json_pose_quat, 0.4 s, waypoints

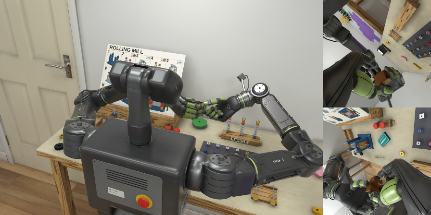R 386 -99 274, -63 76 17, 21 37 -91, 14, tips 16 27 124, 16 68 125, 6 45 63, -10 43 56, -22 42 51. L 372 -84 279, 63 -75 -17, 75 54 39, 29, tips 15 -26 124, 21 -70 125, 4 -71 125, -12 -68 122, -28 -70 110. Base. Camera -545 -265 821, 81 29 -51, 35 -94 2
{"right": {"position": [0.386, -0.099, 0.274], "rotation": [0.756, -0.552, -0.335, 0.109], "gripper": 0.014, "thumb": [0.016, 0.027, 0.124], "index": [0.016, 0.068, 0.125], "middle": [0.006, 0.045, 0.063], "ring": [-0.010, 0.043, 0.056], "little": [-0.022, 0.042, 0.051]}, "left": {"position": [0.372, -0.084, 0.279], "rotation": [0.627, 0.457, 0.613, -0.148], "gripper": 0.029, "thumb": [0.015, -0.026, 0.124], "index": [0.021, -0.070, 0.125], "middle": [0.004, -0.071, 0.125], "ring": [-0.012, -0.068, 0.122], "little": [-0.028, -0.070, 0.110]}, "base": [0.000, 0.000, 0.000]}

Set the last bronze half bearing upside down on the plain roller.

{"right": {"gripper": 0.000, "thumb": [0.018, 0.044, 0.119], "index": [0.018, 0.050, 0.120]}, "left": {"gripper": 0.009, "thumb": [0.016, -0.034, 0.123], "index": [0.021, -0.063, 0.125], "middle": [0.004, -0.065, 0.125], "ring": [-0.012, -0.061, 0.122], "little": [-0.028, -0.063, 0.110]}}
